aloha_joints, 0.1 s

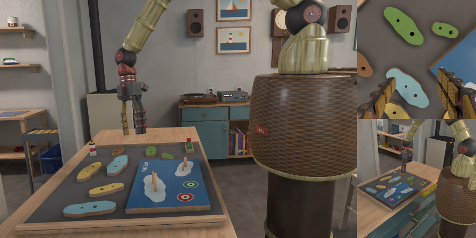R joints 30 40 31 73 18 43 -73, 598 -259 128, 2 24 -97, -49 85 20, 73. Torso joints 410. Base. Camera 789 678 368, -37 -91 -21, -92 38 -3
[0.524, 0.706, 0.539, 1.276, 0.318, 0.749, -1.281, 0.55, 0.410, 0.000, 0.000, 0.000]

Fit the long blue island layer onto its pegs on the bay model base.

[0.434, 0.748, 0.555, 1.226, 0.285, 0.645, -1.411, 0.55, 0.410, 0.000, 0.000, 0.000]
